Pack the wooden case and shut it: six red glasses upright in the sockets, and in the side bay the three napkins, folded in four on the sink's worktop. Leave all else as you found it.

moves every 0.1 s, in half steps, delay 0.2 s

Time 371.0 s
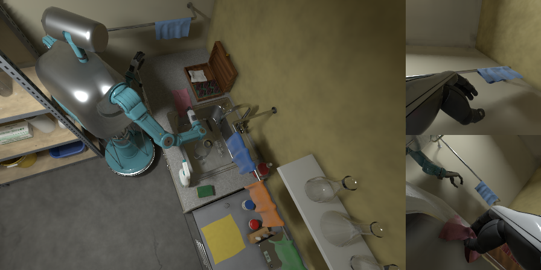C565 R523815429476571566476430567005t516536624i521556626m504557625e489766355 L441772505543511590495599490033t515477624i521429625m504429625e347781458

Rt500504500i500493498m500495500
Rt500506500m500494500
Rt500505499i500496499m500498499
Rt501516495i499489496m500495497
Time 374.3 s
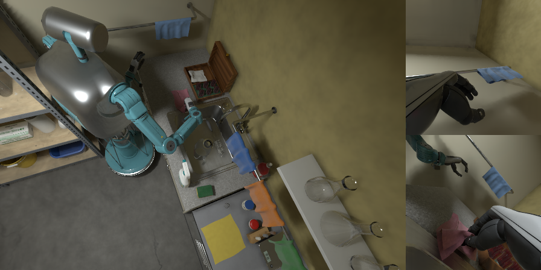C565 R520802439490590544472456585000t514539625i522551626m504547625e493757342 L441772505543511590495599490033t515477624i521429625m504429625e347781458

R492486523482500492500
R490488524482500492500
R490490524482502492500
R490490524483502494500
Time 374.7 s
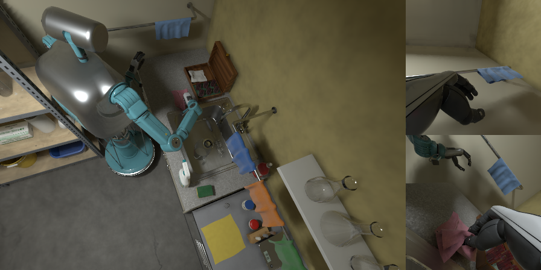C565 R518798443496595531471469591000t514539625i522551626m504547625e500751343 L441772505543511590495599490033t515477624i521429625m504429625e347781458

R491492525483502494500
R491494525482502492500
R493494524482500492500
R492494523482500492500
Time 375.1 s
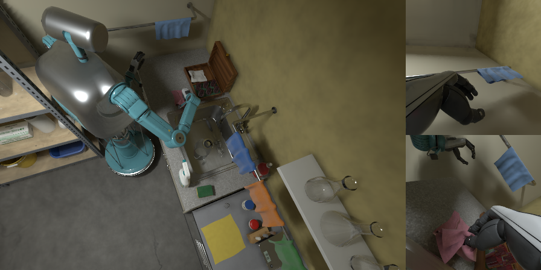C565 R517797447502598518471483594000t514539625i522551626m504548625e504749349 L441772505543511590495599490033t515477624i521429625m504429625e347781458

R490498524482500492500
R491502525482502492500
R491504525482500492500
R491504525482500492500
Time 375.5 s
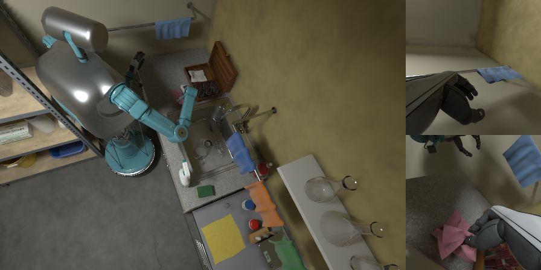C565 R515796452508600505471498596000t514539625i522551626m504548625e507750358 L441772505543511590495599490033t515477624i521429625m504429625e347781458

R491504525482500492500
R491506525482500492500
R489508526482500492500
R489510526480500493500
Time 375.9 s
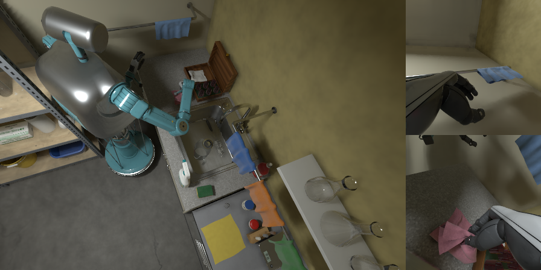C565 R514797457514599491471513595000t514539625i522551626m504548625e507752369 L441772505543511590495599490033t515477624i521429625m504429625e347781458

R489512526480498493500
R491514525482498492500
R490516524482500492500
R490516524484500493500
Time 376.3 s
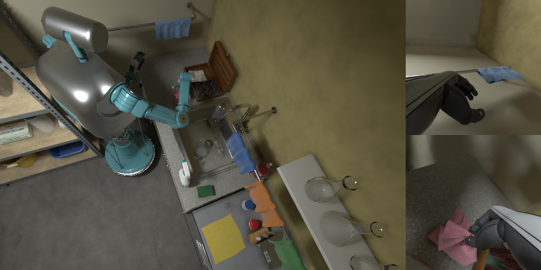C565 R512799462519595477472528592000t514539625i522551626m504548625e507753381 L441772505543511590495599490033t515477624i521429625m504429625e347781458

R491516521485500494500
R494514517488500495500
R496510514491500496500
R496506509494498497500
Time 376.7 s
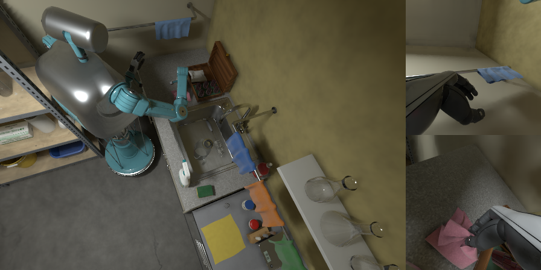C565 R510802466524591466474540588000t514539625i522551626m504548625e505753392 L441772505543511590495599490033t515477624i521429625m504429625e347781458

R498502505
hold
hold
hold
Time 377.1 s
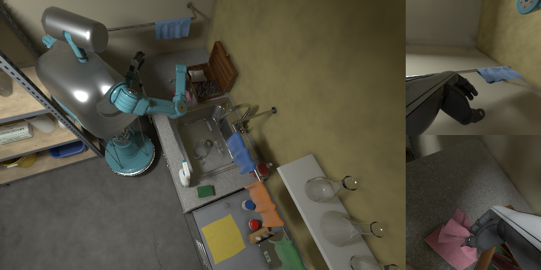C565 R510803468526588461474545585000t514539625i522551626m504548625e503753396 L441772505543511590495599490033t515477624i521429625m504429625e347781458

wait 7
R500502500
R499504503497500499500
R498506505495500498500
R496506509492502498500
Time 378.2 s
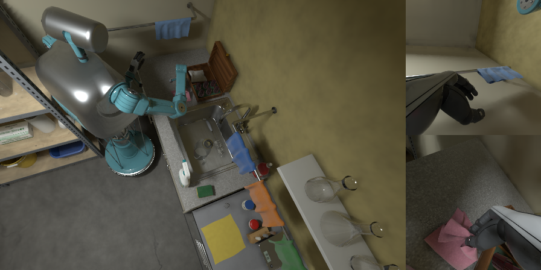C565 R510804468526588461474545585000t514539625i522551626m504548625e503753396 L441772505543511590495599490033t515477624i521429625m504429625e347781458

R495510512489502497500
R496512514487500498500
R496514514485500497500
R494514515485502497500
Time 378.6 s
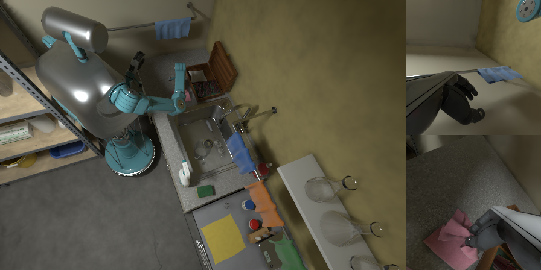C565 R509806470527585455475551582000t514539625i522551626m504548625e502752401 L441772505543511590495599490033t515477624i521429625m504429625e347781458

R493516516486502496500
R494514515487500498500
R495514512487500498500
R497512511490500499500
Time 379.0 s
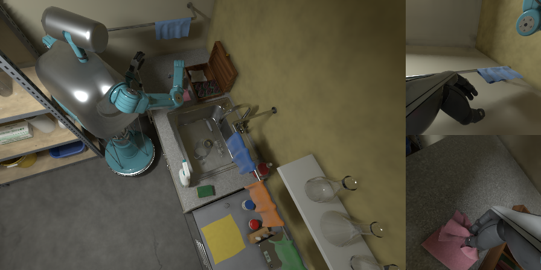C565 R508809473529579446477560576000t514539625i522551626m504548625e498751410 L441772505543511590495599490033t515477624i521429625m504429625e347781458

R498510508492500498500
R497508506495500498500
R498506505
hold
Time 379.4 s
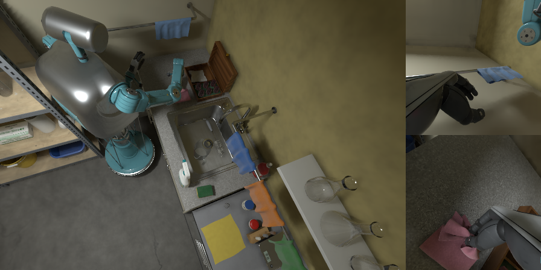C565 R507811474529574440478566572000t514539625i522551626m504548625e494749417 L441772505543511590495599490033t515477624i521429625m504429625e347781458

hold
hold
R501498497497502499500t503523491i497484493m501495497
R503496496t502509496i498496498m500505500
R503496496500500500500t501493499i499513501m500514500
